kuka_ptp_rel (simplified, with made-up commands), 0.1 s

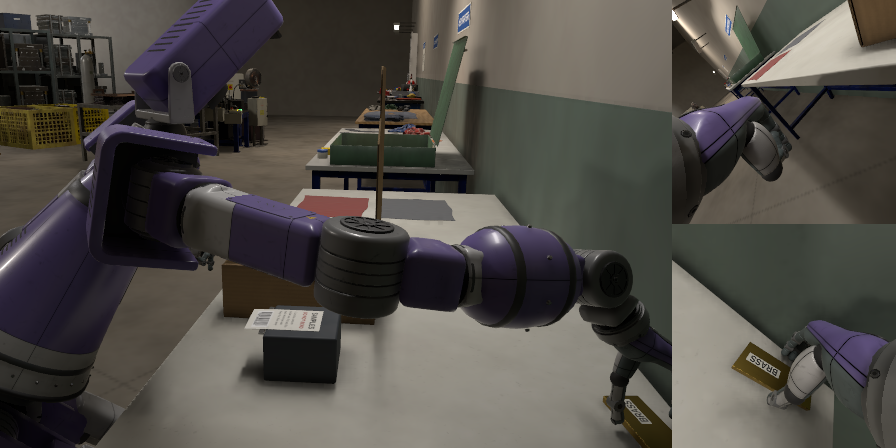R joints 112 64 -84 59 73 -48 24, 633 -542 825, 1 -1 -100, 92 -39 1, 64, tips 15 7 124, 21 87 126, 4 86 125, -13 87 122. L joints -17 18 47 137 26 -52 24, 275 476 752, 21 14 -97, -80 -55 -25, 0, tips 21 -44 80, 18 -48 125, 6 -44 75, -10 -40 66. Torso joints 318. Base. Camera -22 -984 1251, 40 88 -25, 91 -41 1

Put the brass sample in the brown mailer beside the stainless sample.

R: PTP_REL {A1 -0.27, A2 0.05, A3 -0.02, A4 0.18, A5 -0.14, A6 0.24, A7 0.26}
R: GRIP(64.0)
